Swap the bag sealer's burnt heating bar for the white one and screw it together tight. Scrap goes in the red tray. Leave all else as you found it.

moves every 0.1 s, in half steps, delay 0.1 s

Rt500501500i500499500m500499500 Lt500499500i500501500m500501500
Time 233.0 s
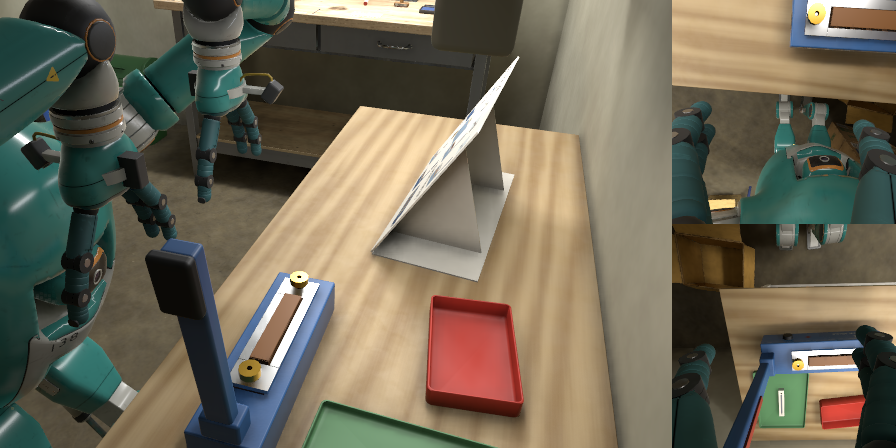C534 R444591364500600499527500596126t500425646i512574647m488574647e413552300 L462592423499600500472499404126t500575645i512426647m488426647e471552496

Rt500509500i500491500m500491500 Lt500491500i500509500m500509500
R500498500t500512500i500488500m500488500 L500498500t500488500i500512500m500512500
R500496500t500511500i500489500m500489500 L500496500t500489500i500511500m500511500
R500496500502500500500t500508499i500490499m500490499 L500496500500500498500t500492500i500511500m500511500
Rt500507500i500489500m500489500 Lt500493500i500511500m500511500
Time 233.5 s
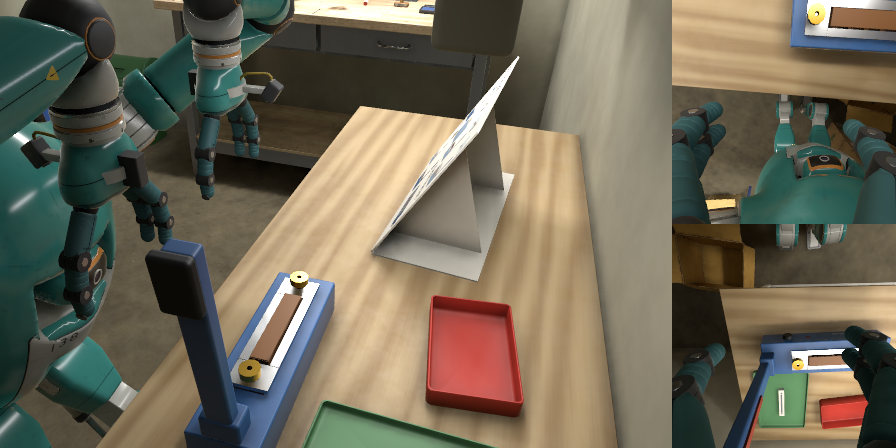C534 R444590364500600500527500596107t500437646i512561647m488561647e413552300 L462592423499600500472499404107t500563646i512439647m488439647e471552496

Rt500506500i500489500m500489500 Lt500494500i500511500m500511500
Rt500506500i500488500m500488500 Lt500494500i500511500m500511500
Rt500507500i500489500m500489500 Lt500494500i500511500m500511500
Rt500508500i500489500m500489500 Lt500493500i500511500m500511500
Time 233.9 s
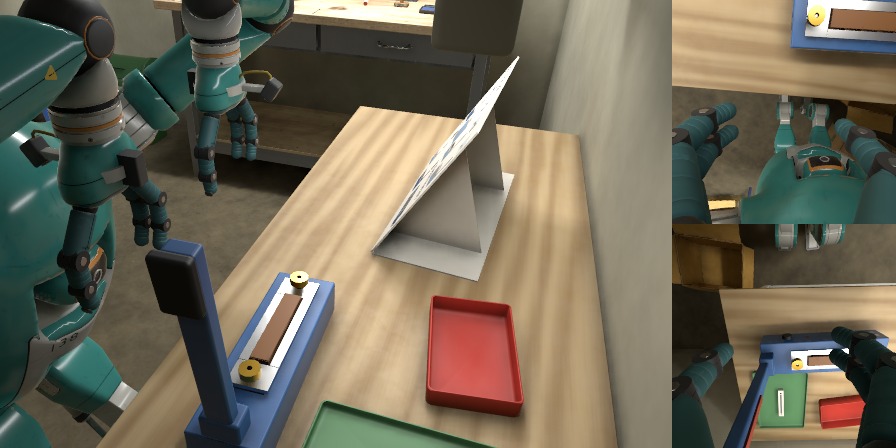C534 R444590364500600500527500596086t500445646i512548647m488548647e413552300 L462592423500600500472500404087t500555646i512452647m488452647e471552496

Rt500508500i500488500m500488500 Lt500492500i500511500m500511500
Rt500509500i500488500m500488500 Lt500491500i500512500m500512500 B500501499
Rt500509500i500488500m500488500 Lt500491500i500512500m500512500 B500504498
Rt500509500i500488500m500488500 Lt500491500i500512500m500512500 B500508496
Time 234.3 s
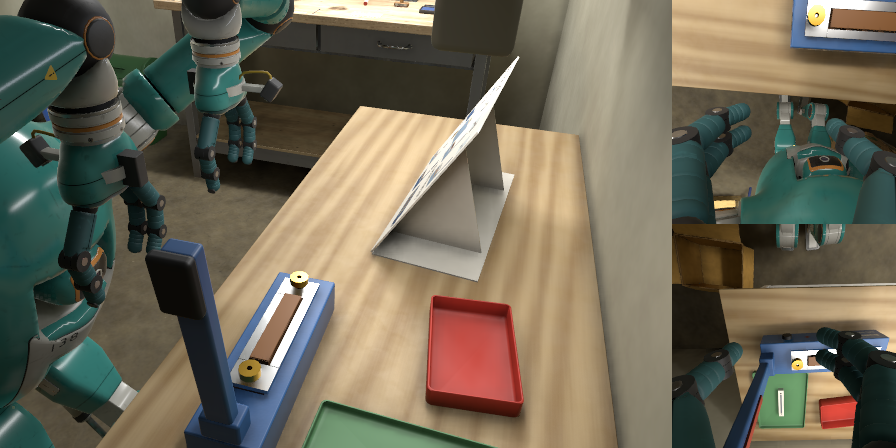C534 R444590364500600500527500596066t500453646i512536647m488536647e413552300 L462592423500600500472500404067t500547646i512463647m488463647e471552496

Rt500510500i500495500m500495500 Lt500491500i500506500m500506500 B500512494
Rt500512500i500494500m500494500 Lt500489500i500506500m500506500 B499516491
Rt500512500 Lt500488500i500504500m500504500 B499519489
Rt500503499i500496499m500496499 Li500501500m500501500 B499523487
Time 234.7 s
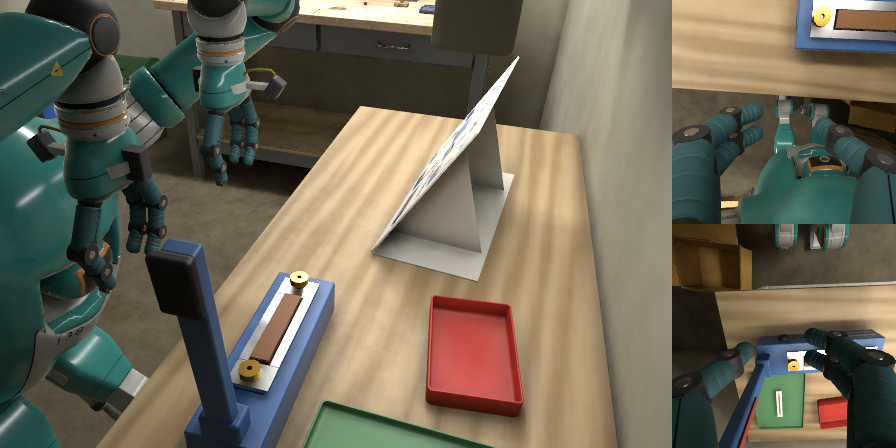C534 R445590368500600500530500596042t500467646i512526647m488526647e411552306 L464592427500600500470500405044t500535646i512474647m488474647e475552500

Rt500515495i500487496m500487496 Lt500490498i500509498m500509498 B500526486
Rt500503499i500498499m500498499 Lt500496500i500501500m500501500 B500529484
Rt500514497i500491498m500491498 Lt500491497i500507498m500507498 B499531483
Rt500498502i500506502m500506502 Lt500499500i500497500m500497500 B499533482
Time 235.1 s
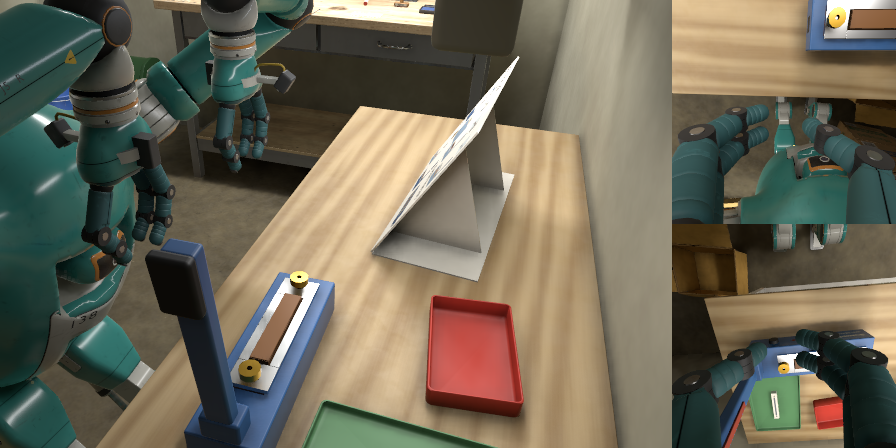C534 R446590376500600500534500594024t500477644i512518645m488518645e409552316 L468592434500600500466500406029t500525645i512479646m488479646e482552507

B499535481
Lt500503501 B500537480
Li500498501m500498501 B500537479
B499537479
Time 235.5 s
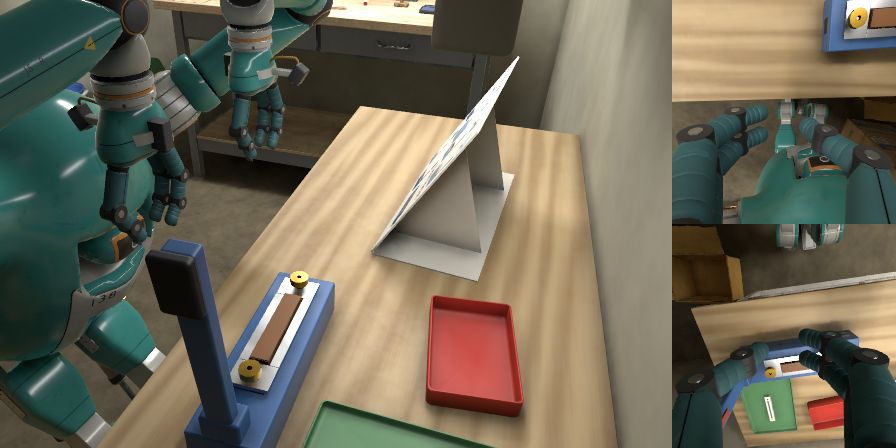C534 R447590387500600500539500592029t500476645i512523646m488523646e407552329 L472592443500600500460500408030t500524645i512477646m488477646e492552515

B499538479
B499537480
B500536480
B500535481
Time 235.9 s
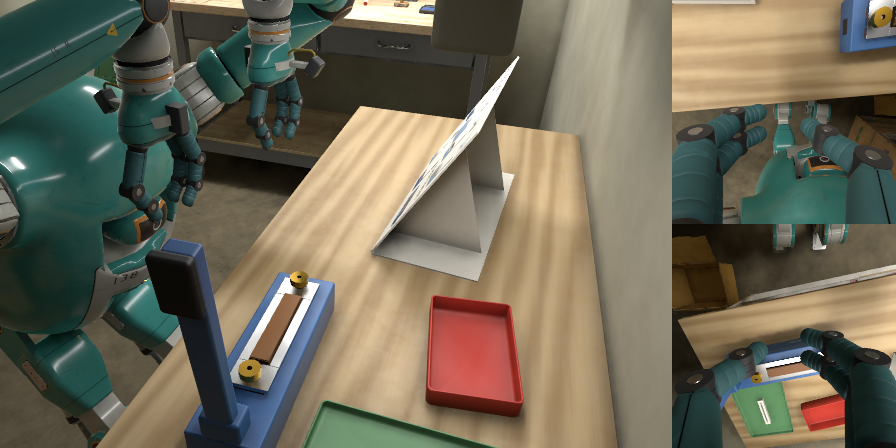C534 R449590399500600500545500589030t500476645i512523647m488523647e406552343 L478592453500600500454500411031t500524645i512476647m488476647e502552523

B499533482
B499531482
B499528484
B500525486
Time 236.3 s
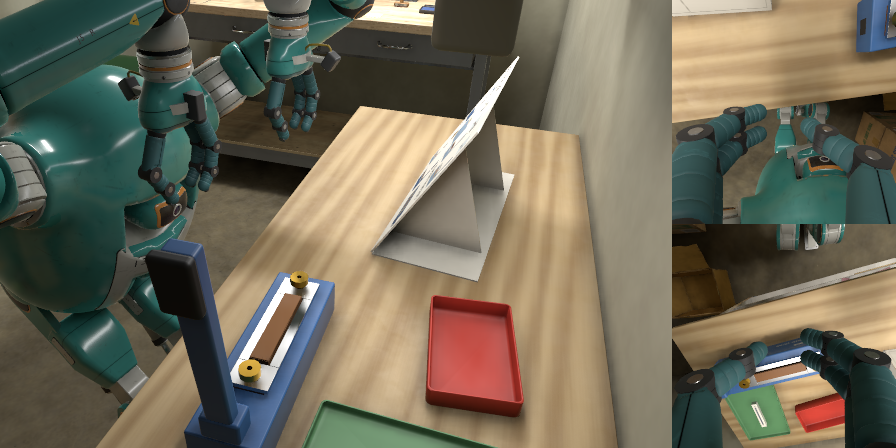C534 R452590408500600500550500587030t500476645i512523647m488523647e405552354 L484592461500600500449500414031t500524645i512476647m488476647e511552529

B500522488
B500519489
B499516492
B499512494
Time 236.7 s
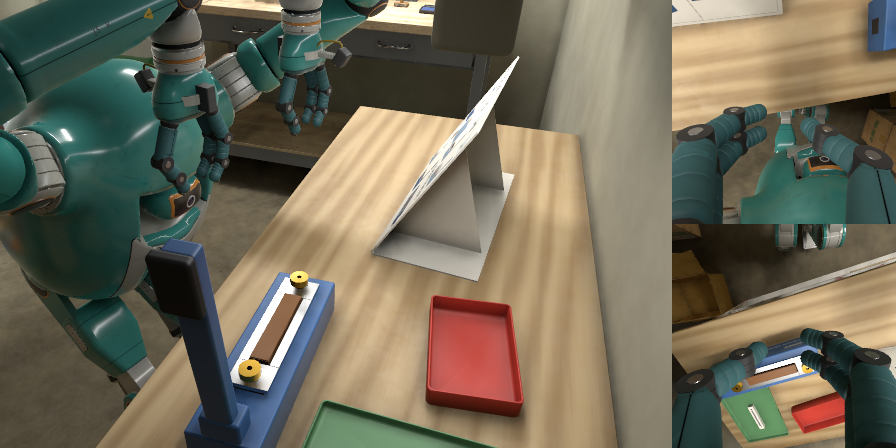C534 R454590414500600500553500585030t500476645i512523647m488523647e405552361 L488592465500600500446500416031t500524645i512476647m488476647e517552533

B500507496
B500503498
hold
hold
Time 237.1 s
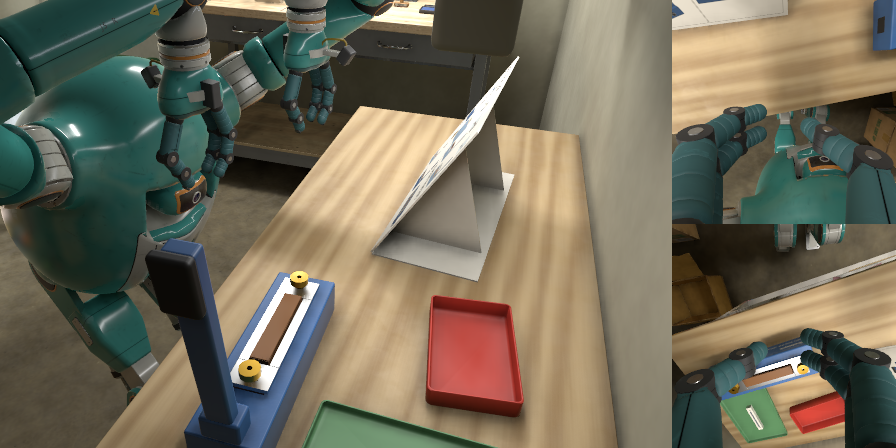C534 R454590416500600500554500584030t500476645i512523647m488523647e405552363 L489592467500600500446500416031t500524645i512476647m488476647e518552534

hold
hold
R504506489 L500506488500490500500
R509512475500502500500 L500510471500478500500
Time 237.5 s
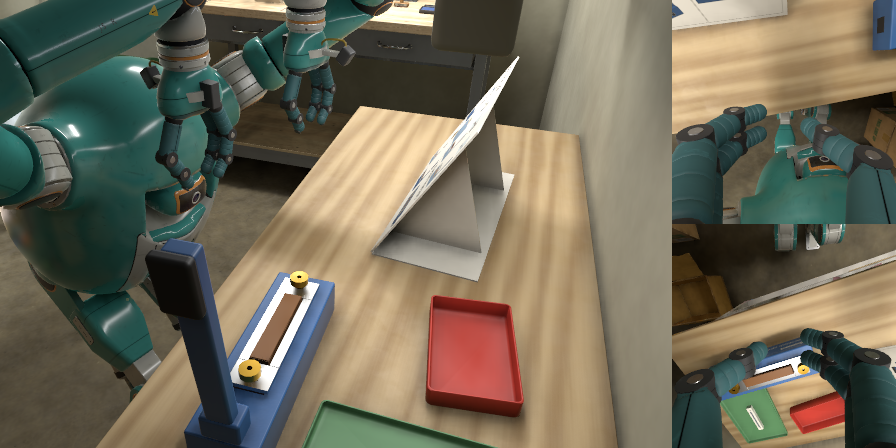C534 R454590415500600500554500584030t500476645i512523647m488523647e405552363 L489592467500600500446500416031t500524645i512476647m488476647e518552533

R518522455 L499518447500460500500
R525530438500504500500 L499528426500444500500
R530536426 L498532412500436500500e488486428
R531538421498504500500 L499534406498430500500e481486423
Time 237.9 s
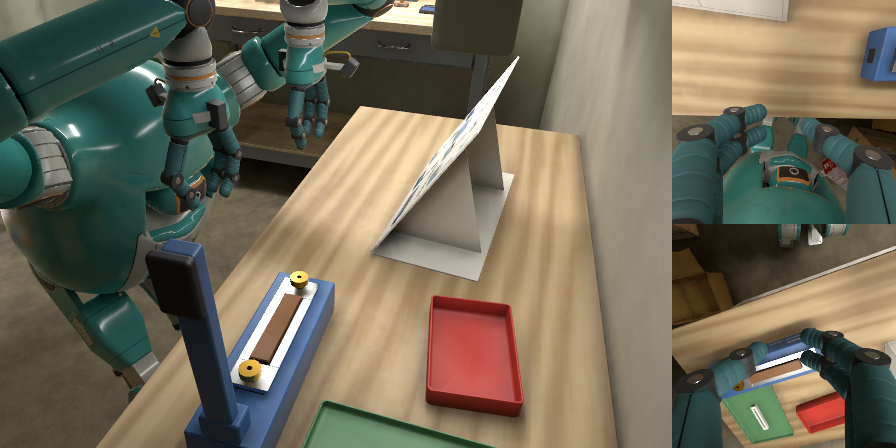C534 R458595407500600501556500583030t500476645i512523647m488523647e404556360 L488596456500600500472500404031t500524645i512476647m488476647e518551524

R531538421498506500500 L497534405498426500500
R531538421 L499536406498426500500e487512414
R533538421498504500500 L499536406498426500500e485518413
R535540421498504500500 L497536405498422500500
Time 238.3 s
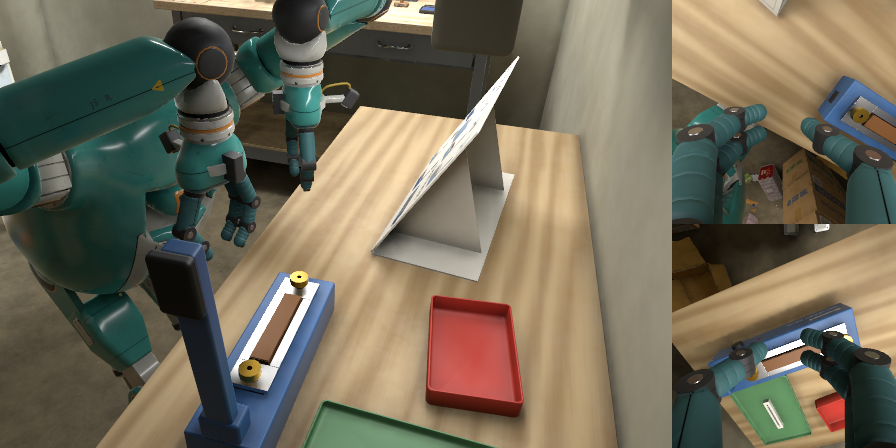C534 R466604387500600500558500581030t500476645i512523647m488523647e401564355 L488605433500600500532501405031t500524645i512476647m488476647e513551501

R533540421500504500500e502518492 L495536405498422500500
R532538423500504498500 L496534409498424500500
R528538432498504498500 L499536418498432500500
R524540446 L499536434498446498500
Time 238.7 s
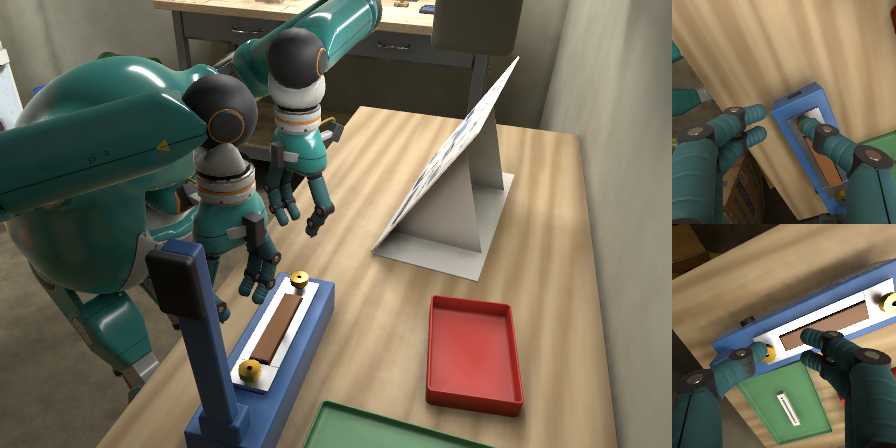C534 R472611372500600501560500580030t500476645i512523647m488523647e402568354 L488612415500600500575501434031t500524645i512476647m488476647e507553487

R516530464498502500500 L498528459498466498500
R508520483 L498520479498482500500
R503510495
hold
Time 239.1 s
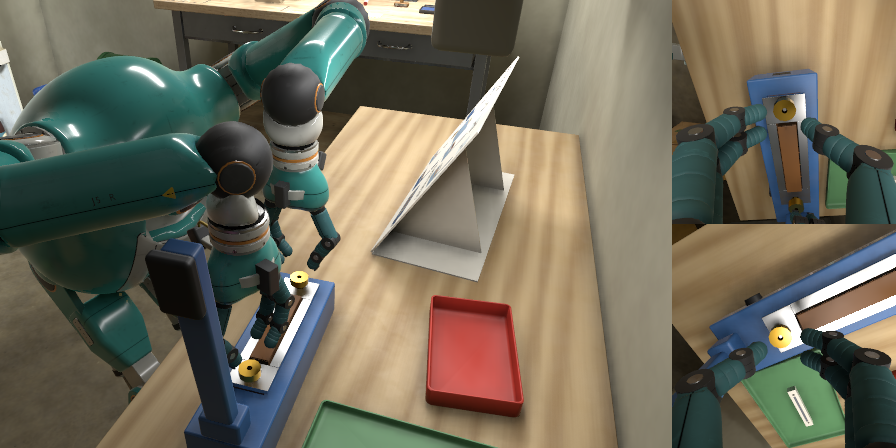C534 R476618363500600500562500579030t500476645i512523647m488523647e404571353 L487618404500600500591500459031t500524645i512476647m488476647e502556478

L500500500500500500500
hold
L500502500
R498506500 L502508502
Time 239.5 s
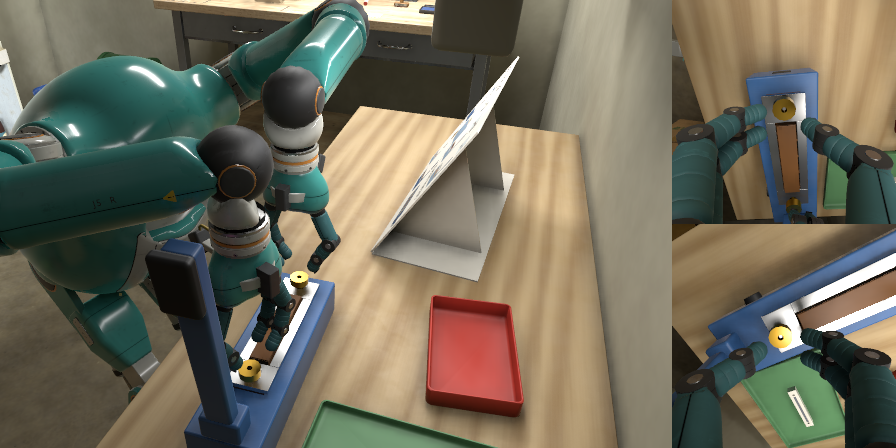C534 R476619363500600500562500579030t500476645i512523647m488523647e404571353 L487618404500600500591500459031t500524645i512476647m488476647e502556478

R496512497 L503518505
R495522495 L504526503
R497528495 L504530503
R498524498 L502524500
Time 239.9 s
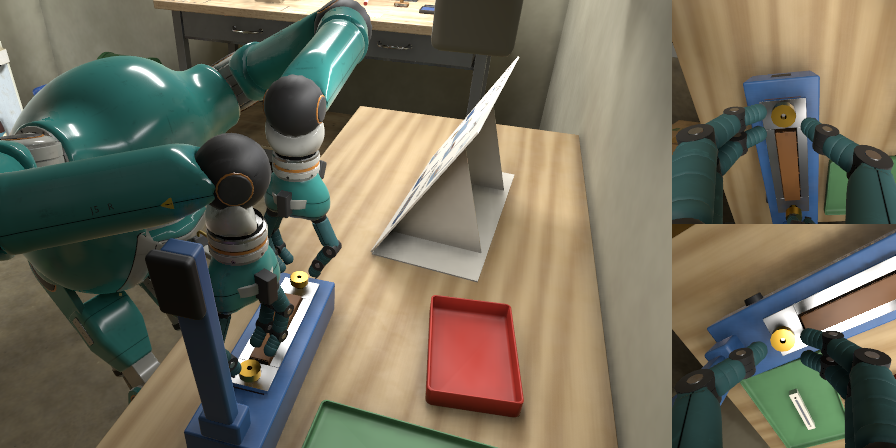C534 R475622363500600500562500579030t500476645i512523647m488523647e402573352 L488623405500600500591500459031t500524645i512476647m488476647e504558478

R500518500t500503500i500496500m500496500 L500516500t500497500i500505500m500505500
Rt500504500i500495500m500495500 L498510500t500496500
R500502500500498500500t500504500i500495500m500495500 L500504500500498500500t500496500i500506500m500506500
Rt500504500i500495500m500495500 Lt500496501i500506500m500506500
